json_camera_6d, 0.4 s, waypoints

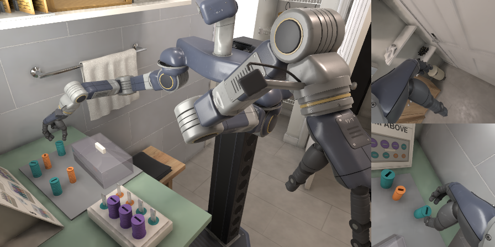R -539 59 1117, -3 86 52, -100 -6 5, 39, tips 15 20 125, 24 74 126, 6 74 126, -10 40 66, -21 39 59. L 186 120 356, -2 86 52, -43 -48 77, 96, tips 15 12 123, 21 -106 124, 4 -106 125, -13 -107 122, -28 -104 102. Base. Camera 736, 3 -86 -51
{"right": {"position": [-0.539, 0.059, 1.117], "rotation": [-0.076, 0.514, -0.854, -0.997, -0.063, 0.051], "gripper": 0.039, "thumb": [0.015, 0.020, 0.125], "index": [0.024, 0.074, 0.126], "middle": [0.006, 0.074, 0.126], "ring": [-0.010, 0.040, 0.066], "little": [-0.021, 0.039, 0.059]}, "left": {"position": [0.186, 0.120, 0.356], "rotation": [-0.904, 0.206, -0.374, -0.426, -0.475, 0.770], "gripper": 0.096, "thumb": [0.015, 0.012, 0.123], "index": [0.021, -0.106, 0.124], "middle": [0.004, -0.106, 0.125], "ring": [-0.013, -0.107, 0.122], "little": [-0.028, -0.104, 0.102]}, "base": [0.000, 0.000, 0.000]}

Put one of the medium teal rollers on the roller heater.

{"right": {"position": [-0.539, 0.078, 1.129], "rotation": [-0.085, 0.514, -0.854, -0.996, -0.067, 0.059], "gripper": 0.037, "thumb": [0.015, 0.022, 0.125], "index": [0.024, 0.071, 0.126], "middle": [0.006, 0.072, 0.126], "ring": [-0.010, 0.040, 0.066], "little": [-0.021, 0.039, 0.059]}, "left": {"position": [0.186, 0.120, 0.356], "rotation": [-0.904, 0.205, -0.374, -0.426, -0.475, 0.770], "gripper": 0.096, "thumb": [0.015, 0.012, 0.123], "index": [0.021, -0.106, 0.124], "middle": [0.004, -0.106, 0.125], "ring": [-0.013, -0.107, 0.122], "little": [-0.028, -0.104, 0.102]}, "base": [0.000, 0.000, 0.000]}
